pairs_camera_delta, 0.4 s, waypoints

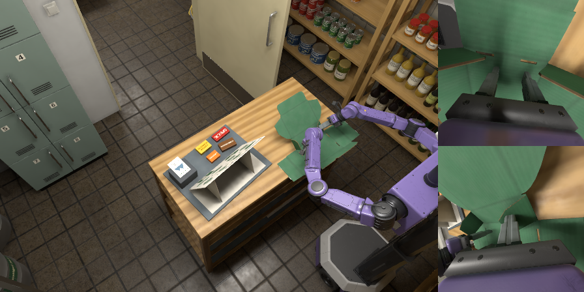R 615 -114 2018, -62 42 66, 69 -11 72, 0. L 526 40 1978, 10 48 87, -58 -68 44, 50. Base. Camera 2583, -2 -53 -85

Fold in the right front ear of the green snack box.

R: position x=+90 y=-23 z=+1 rotation rx=-0.2 ry=+0.4 rz=-0.3 grip=+1 | L: position x=+0 y=+4 z=+7 rotation rx=-0.1 ry=+0.4 rz=+0.1 grip=+1 | base forward=-1 left=+0 turn_left=+0.0
